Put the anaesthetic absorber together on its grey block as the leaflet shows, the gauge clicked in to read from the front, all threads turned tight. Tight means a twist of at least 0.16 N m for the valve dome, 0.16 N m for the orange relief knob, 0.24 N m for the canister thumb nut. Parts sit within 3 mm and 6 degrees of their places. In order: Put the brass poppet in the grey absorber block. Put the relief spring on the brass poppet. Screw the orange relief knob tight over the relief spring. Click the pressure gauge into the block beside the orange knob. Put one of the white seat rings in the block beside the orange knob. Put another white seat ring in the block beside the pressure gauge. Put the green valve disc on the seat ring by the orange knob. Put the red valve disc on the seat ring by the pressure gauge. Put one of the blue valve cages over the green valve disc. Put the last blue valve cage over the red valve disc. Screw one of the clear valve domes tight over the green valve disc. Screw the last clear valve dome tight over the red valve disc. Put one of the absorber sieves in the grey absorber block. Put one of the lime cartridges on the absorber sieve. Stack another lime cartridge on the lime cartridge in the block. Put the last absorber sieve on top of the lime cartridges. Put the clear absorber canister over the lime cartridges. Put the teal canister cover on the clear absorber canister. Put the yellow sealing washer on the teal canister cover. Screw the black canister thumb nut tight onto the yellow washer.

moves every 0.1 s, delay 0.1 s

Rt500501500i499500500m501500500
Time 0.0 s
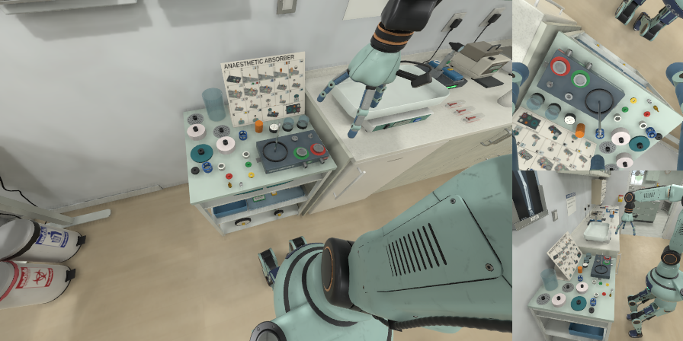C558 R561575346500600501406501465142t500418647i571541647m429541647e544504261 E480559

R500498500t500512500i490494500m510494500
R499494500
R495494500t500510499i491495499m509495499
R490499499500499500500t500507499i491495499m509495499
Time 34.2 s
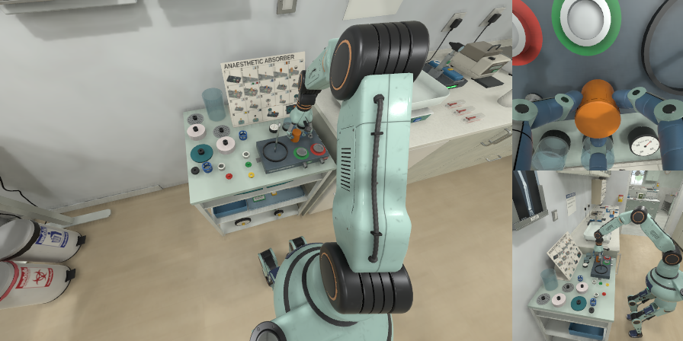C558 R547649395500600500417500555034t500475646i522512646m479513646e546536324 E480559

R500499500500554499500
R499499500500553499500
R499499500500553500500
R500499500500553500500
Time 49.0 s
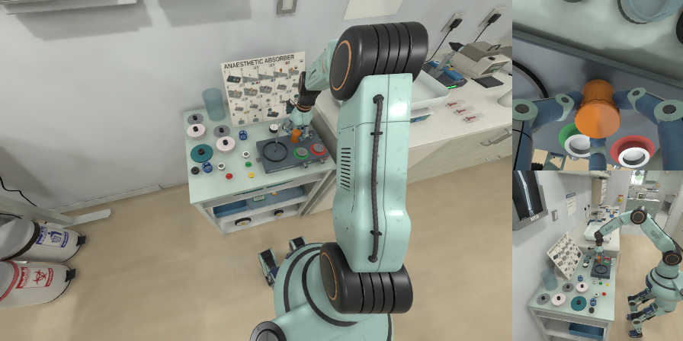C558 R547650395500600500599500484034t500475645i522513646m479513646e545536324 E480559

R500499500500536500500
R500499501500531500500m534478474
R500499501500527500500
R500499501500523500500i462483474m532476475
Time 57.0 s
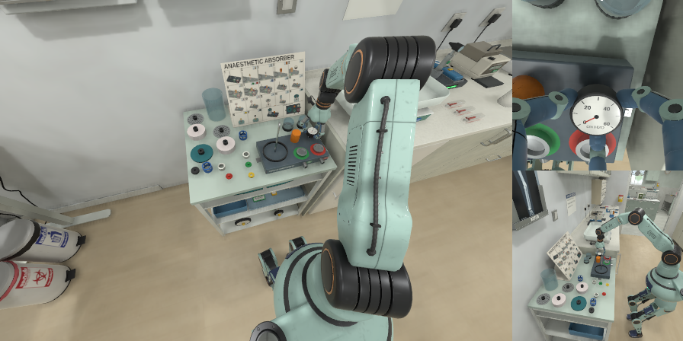C558 R568651400500600500598500483043t500469645i525515645m474515645e555542329 E480559

R500513500500500500500
hold
R500508500
R500504500
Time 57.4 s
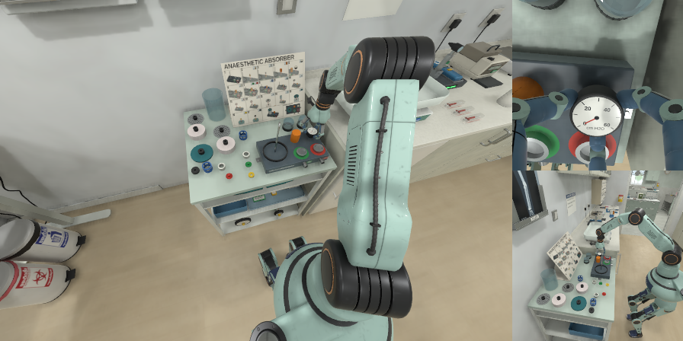C558 R568652401500600501599500483043t500470645i525515645m474515645e555542329 E480559

R500500500
R500497500
R500496500
hold
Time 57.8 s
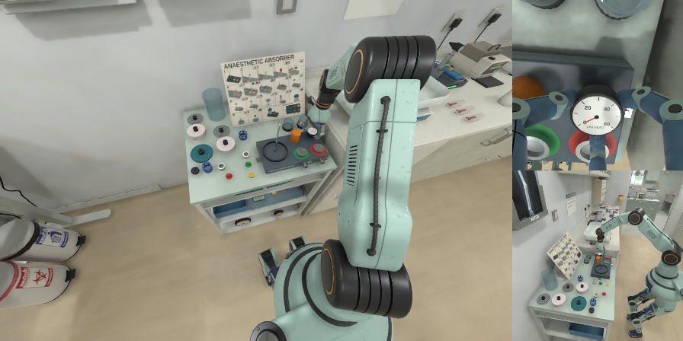C558 R568651400500600500599500483043t500470645i525515645m474515645e555542328 E480559

hold
R500497500t500515494i481488491m519489491
Rt500500499i499500500m501500500
Rt500498500i502501500m498501500
Rt500497500i503502500m497502500
Rt500494501i506503500m494503500
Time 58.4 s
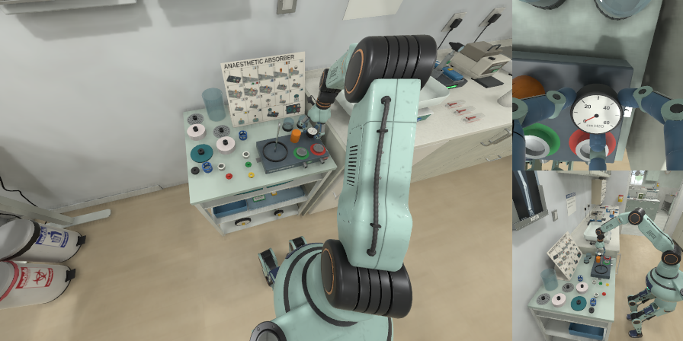C558 R568651400500600500598500483050t500467645i527517646m472517646e555541328 E480559

Rt500493501i507503500m494504500
Rt500496501i505502501m495503501
Ri503501501
R500493500t500504501i497498501m503498501
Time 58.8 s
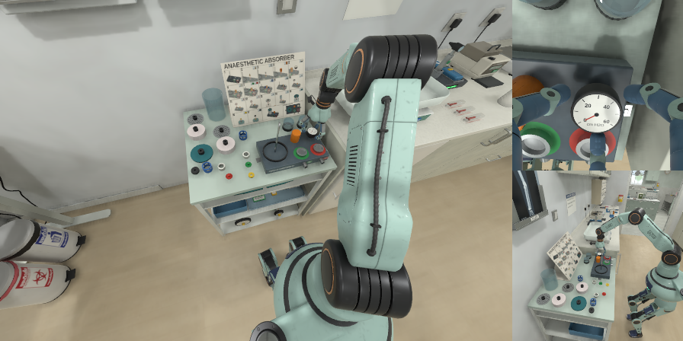C558 R568650400500600500598500483063t500461646i534520646m466520646e555541328 E480559

R499481500
R489473501500498500500t500505500i496497500m504497500
R471471504500495500500t500505500i495497500m505497500
R455477506500492500500t500505499i495497499m505497499
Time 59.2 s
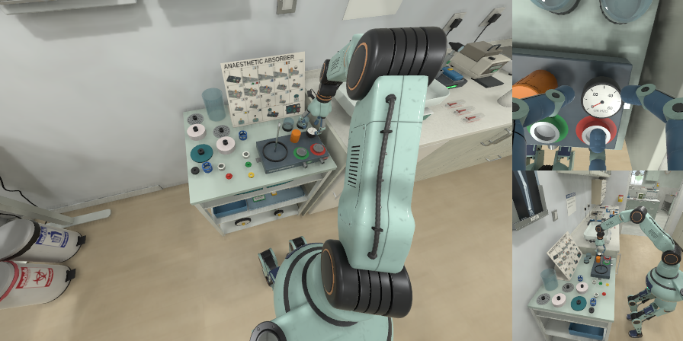C558 R562640401500600501599500486052t500467647i529517647m470517647e552537325 E480559

R445488508499491500500t500513496i484491494m516491494
R442496507499491500500t500505499i494497498m506496498
R440499505500490501500t500497501i503502501m497502501
R441500501500489501500
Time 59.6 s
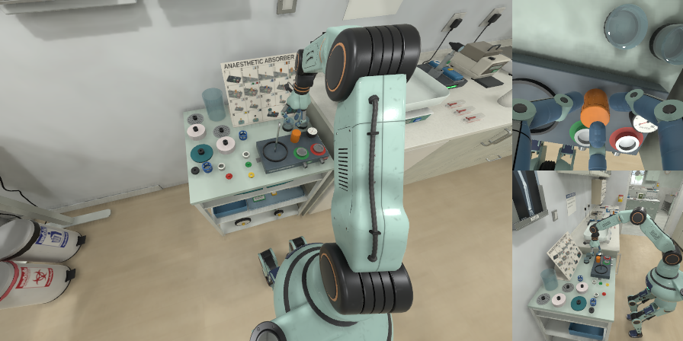C558 R537637404500600500600500501035t500473645i521512645m478512645e541538325 E480559

R441502497500489500500m495503502
R442505490500490500500
R445508482500490501500
R450512474500490501500
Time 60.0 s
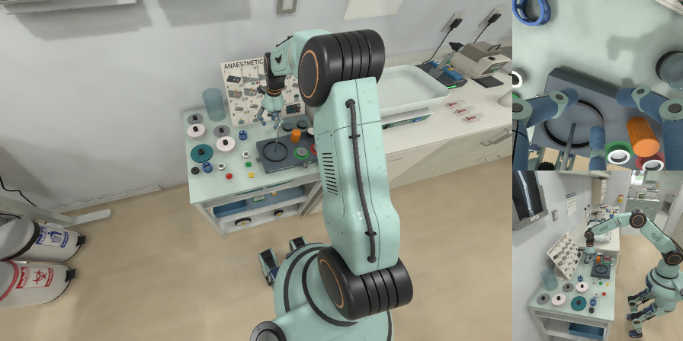C558 R511639400501600500599500517045t500469646i526515646m473515646e530539324 E480559

R456517465500491501500
R461519460500491500500
R464519459500492500500
R472520466500494501500
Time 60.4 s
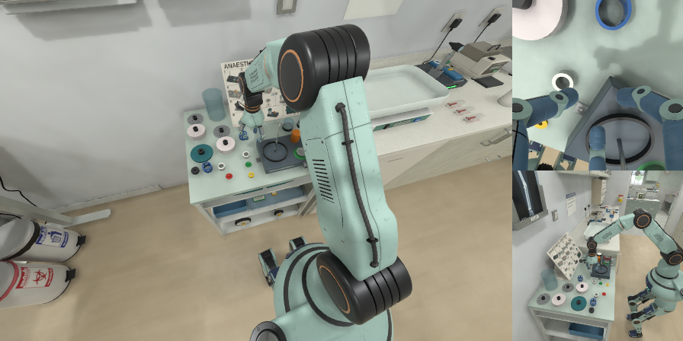C558 R493647383501600500595499530045t500469646i526515646m473515646e522535318 E480559

R483522478500496501500
R492518490
R498509497499499500500
R500502499
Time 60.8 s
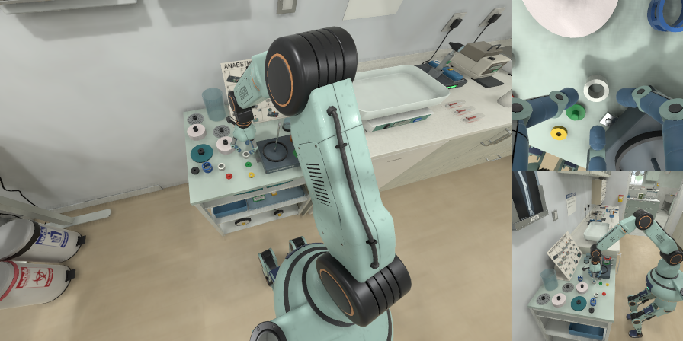C558 R488654377500600500594500534045t500469646i526515646m473515646e519536317 E480559

hold
hold
R500506501
R499513501
R499516500
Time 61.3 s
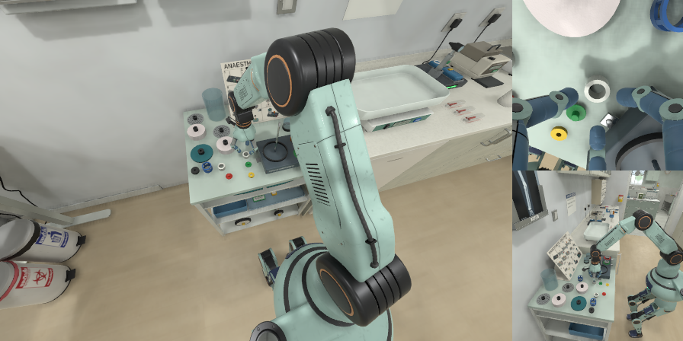C558 R488656377500600500594500534045t500469646i526515646m473515646e518538318 E480559

R500516500t500501500
R500515499t500504499i496498499m505497499
R500513500t500503500i498499500m503499500
R500508500t500504499i495497499m506497498
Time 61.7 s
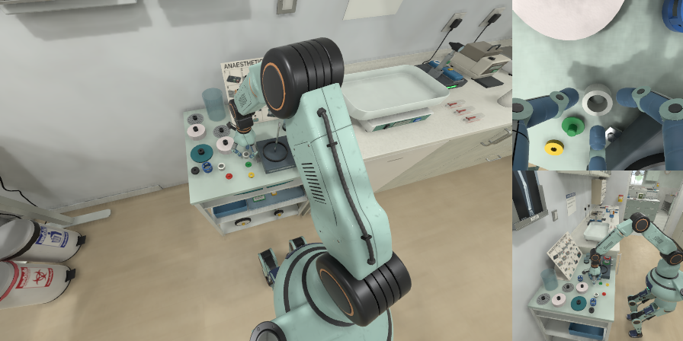C558 R488663377500600500594500534041t500471646i525514646m475514646e517541321 E480559

Rt500499501i501501501m500500501
Rt500504499i495497498m506496498
Rt500503501i498499501m502499501
Rt500504501m503498501
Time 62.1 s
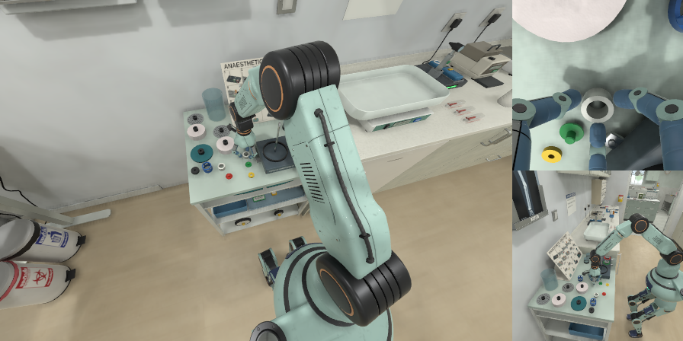C558 R488664377500600500594500534033t500474646i522513645m480512645e517542321 E480559

Rt500503501i498499501m502499501
Rt500499500i496498500m504498500
Rt500501500i500499500m501499500
Rt500507497i494496497m506496497
Rt500513495i488493494m512493494
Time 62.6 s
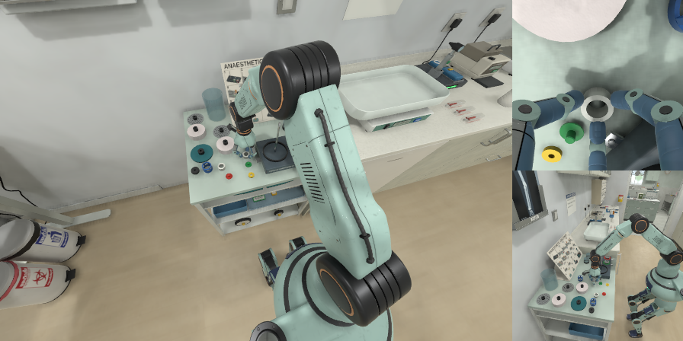C558 R488664377500600500594500534031t500476647i521512647m481511647e517542321 E480559

Rt500515494i484491492m517491491
hold
Rm516490492
Rt500512495
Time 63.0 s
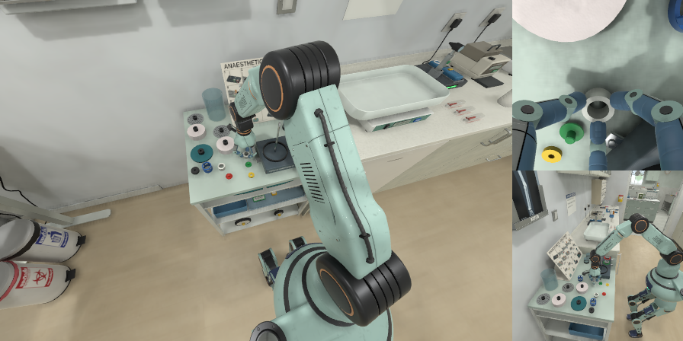C558 R488664377500600500594500534027t500478646i519512646m482511646e517542321 E480559

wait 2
R501488501
R504475504
R515468513500501500500
R527466524500502500500
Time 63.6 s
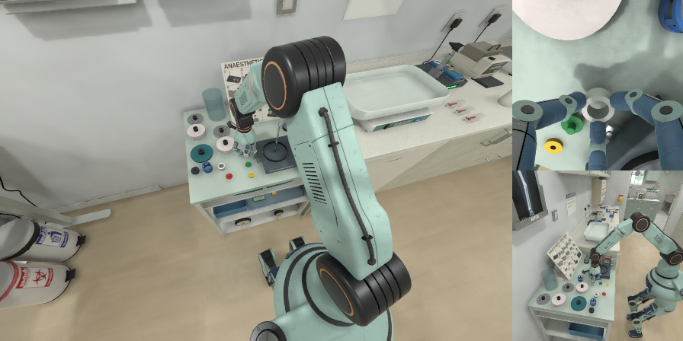C558 R489657378500600500594500534027t500478646i519512646m482511646e520537319 E480559

R535470532500502500500
R539477534500502500500
R542479534500502500500
R545480531500502500500
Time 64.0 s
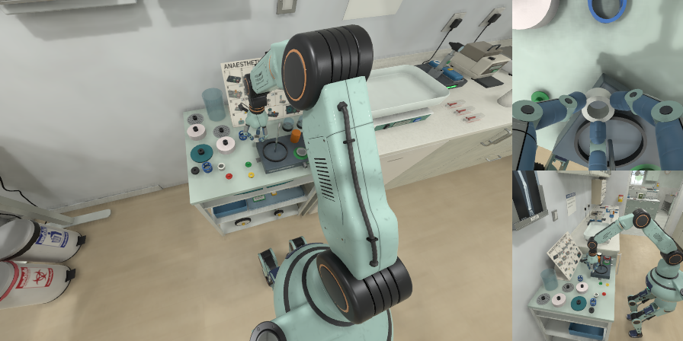C558 R505644392500600500595500531027t500478646i519512646m482511646e529537322 E480559

R550481521500503500500
R553483509500503499500
R551488490500503499500
R548494473500503500500
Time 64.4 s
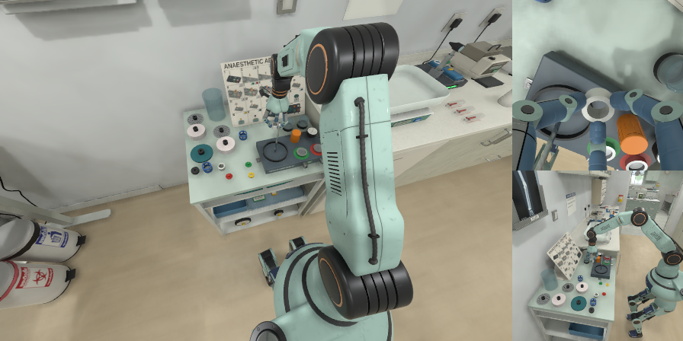C558 R528637399500600500596500527027t500478646i519512646m482511646e539534321 E480559

R543499462500503500500
R538503457500503499500
R533513459
R528524464499501499500
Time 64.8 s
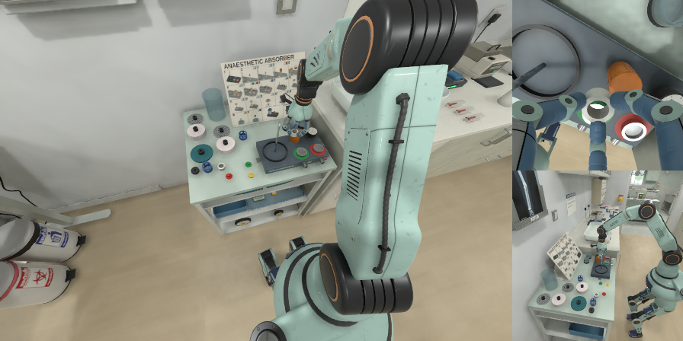C558 R546637382500600501597500523027t500478646i519512646m482511646e545523311 E480559

R518529477
R507525491
R501515498
R500505500500501500500
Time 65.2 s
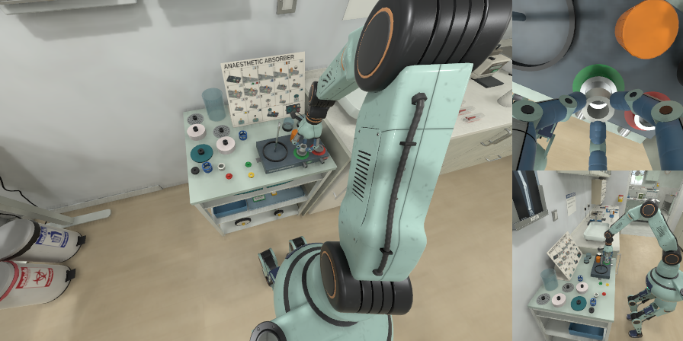C558 R553648374500600499598500522027t500478646i519512646m482511646e547525313 E480559

hold
hold
R500503500
R500507500
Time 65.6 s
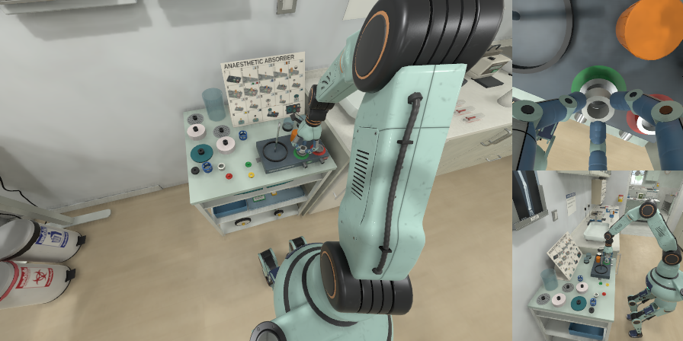C558 R553649374500600500598500521027t500478646i519512646m482511646e547525313 E480559

R500510500
R500510500
R500506500
Ri483490491
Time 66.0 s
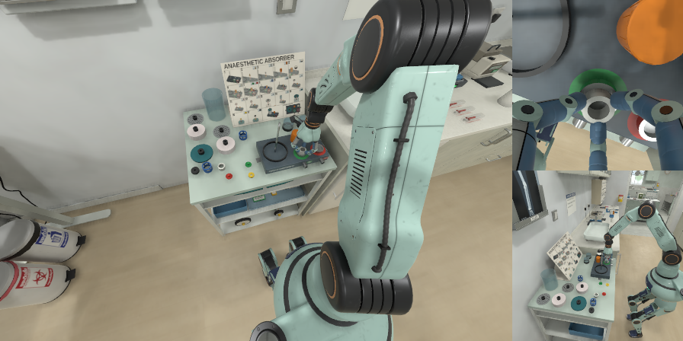C558 R553652374500600500598500521027t500479646i520512646m483511646e547527315 E480559

R500504500
hold
Rt500509496i488493494m512493494
Rt500503499i496497499m504498499
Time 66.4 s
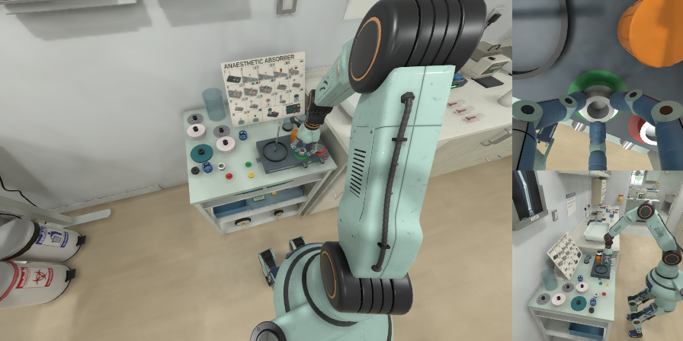C558 R553653374500600500598500521028t500478646i519512646m481511646e547527315 E480559

Rt500499500i501500500m499501500
Rt500497500i503502500m498502500
Rt500496500i504502500m496502500
Ri503502500m497502500
Rm497502500
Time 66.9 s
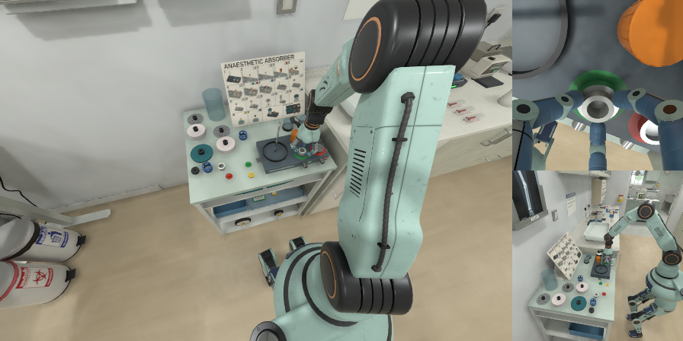C558 R553653374500600500598500521037t500473647i523514646m478513647e547527315 E480559

Rt500499500
R500498500t500496500i503501500m496502500
R500488500
R499475498
R494463492500498500500
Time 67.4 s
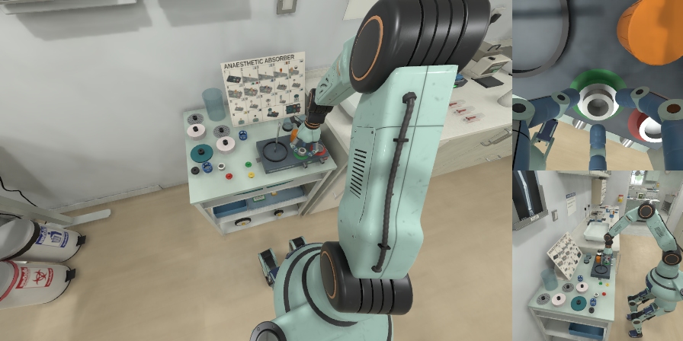C558 R553649374500600500598500521044t500470647i526515646m474515647e547524312 E480559

R488456485500497500500
R480460474500495500500
R473469466499493500500
R464481465499492500500
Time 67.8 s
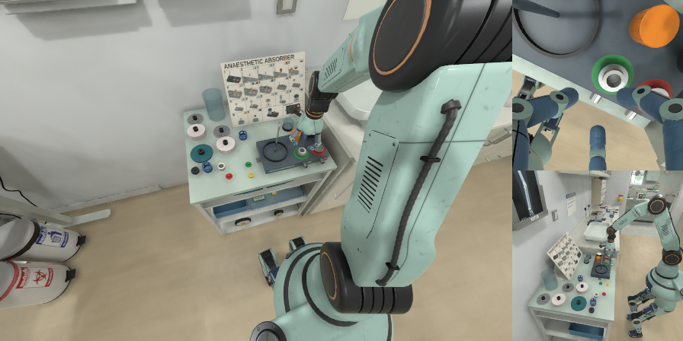C558 R546632365500600501596500527045t500469647i526515646m473515647e544513295 E480559

R457492469499491500500
R451501478499490500500
R447507487499489501500
R446512494499489501500
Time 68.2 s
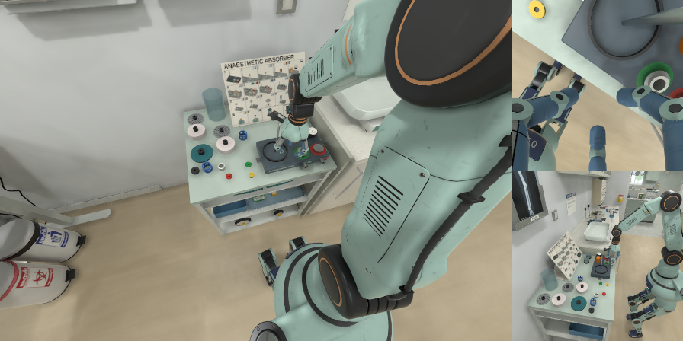C558 R526629353501600500591499541045t500469647i526515646m473515647e539511289 E480559

R445514500500489501500
R444516504500489501500
R445518506500489501500
R445519508500490501500
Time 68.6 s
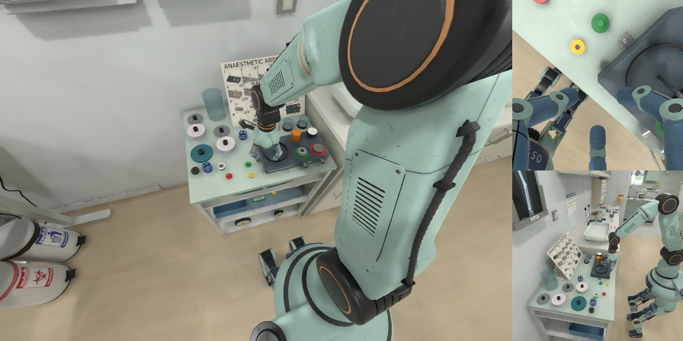C558 R502635353501600500583499556045t500469647i527515646m473515647e529516296 E480559

R445519509500490501500
R446519509500490501500
R446520509500490501500
R447520509500490501500
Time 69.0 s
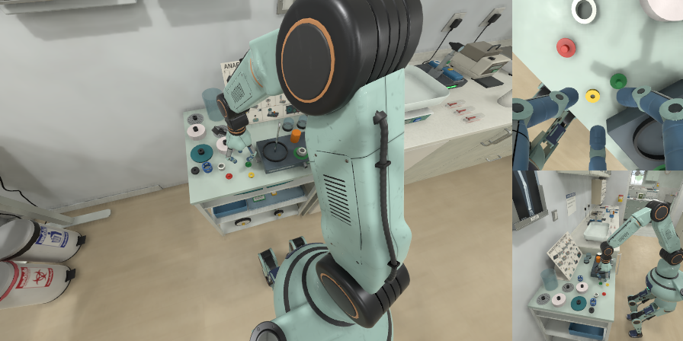C558 R479643357501600500574499567045t500469647i527515646m473515647e516526304 E480559

R451520508500490501500
R466522506501493501500
R482522504501497501500
R493514501
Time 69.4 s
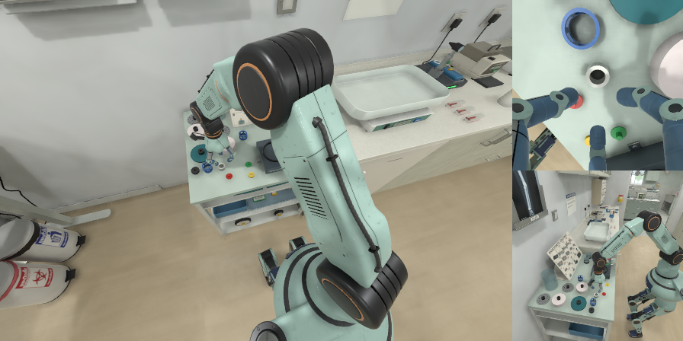C558 R461652360501600500565499576045t500469647i527515646m473515647e506536310 E480559

R498505501500499501500
hold
hold
R500506500
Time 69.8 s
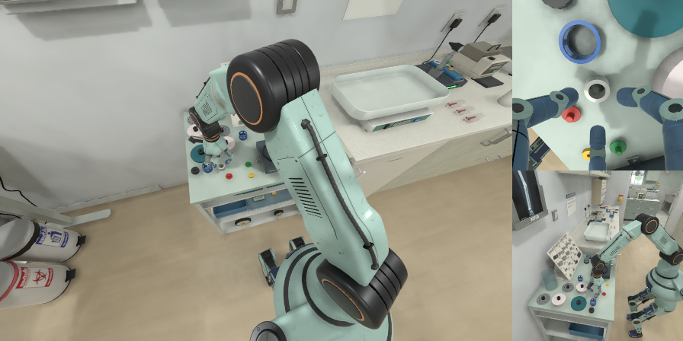C558 R460654360500600500564500576045t500469647i527515646m473515647e506537310 E480559

R499512499
R499516499
R500517499t500501500
R500516500t500504499i495497499m505497499
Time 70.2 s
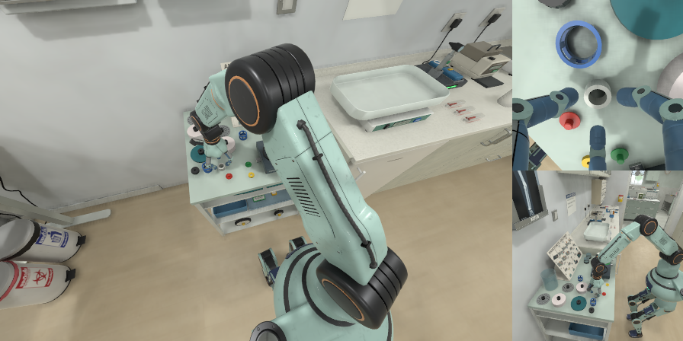C558 R460659360500600500564500576045t500469647i527515646m473515647e504540312 E480559

R500513500t500503500i498499500m503498500
R500507500t500505499i494497499m506496498
R500502500t500499500i501501500m500500501
Rt500499501i501500501m499501501
